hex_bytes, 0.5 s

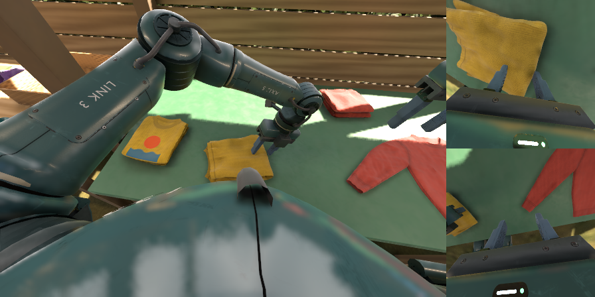R 419 235 236, 1 100 1, 99 0 -15, 60. L 135 418 291, -28 96 -4, 95 28 12, 53. Base. Head 9 54. Camera 469, 0 81 58, 100 0 0

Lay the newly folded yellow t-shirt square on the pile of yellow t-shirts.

8008008008008008007377FD8588A5800800800843800800800800800
